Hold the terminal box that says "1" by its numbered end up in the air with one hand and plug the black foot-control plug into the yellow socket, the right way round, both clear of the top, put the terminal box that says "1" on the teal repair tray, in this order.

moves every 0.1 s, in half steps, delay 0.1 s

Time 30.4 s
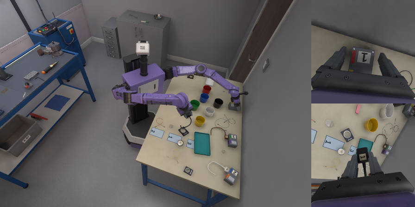C550 R563734420541590512584457532031e462705435 L703796493552585488478500403088e607734547

hold
hold
L500500500500500500460
L500500500500500500460
L500500500500500500460
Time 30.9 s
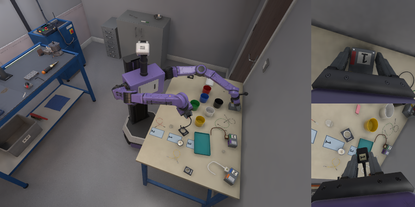C550 R563734420541590512584457532031e462705435 L704797493552584488478500403059e607735547

L500500500500500500490
L500498500500500500490
L500492500500500500490
L500480500
L498456501
L494432501
L484408505
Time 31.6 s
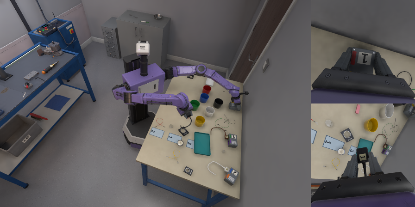C550 R564734420541590512584457532031e462705435 L704794493552584488478500403060e607734547

L476394507
L467392511
L460400515
L460420515
L466444513
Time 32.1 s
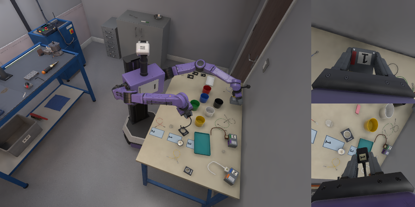C550 R563734420541590512584457532031e462705435 L699775495553584488477500403060e605727553

L478466506e492480519
hold
hold
hold
hold
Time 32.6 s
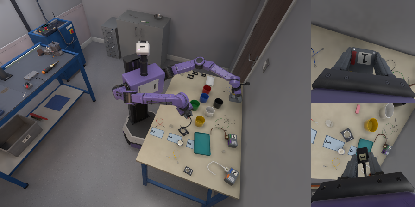C550 R563734420541590512584457532031e462705435 L696770496552584488478500403060e604723558

hold
hold
hold
L498496501
hold
L497496502
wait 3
L492496495502504499500
L486496488503508498500
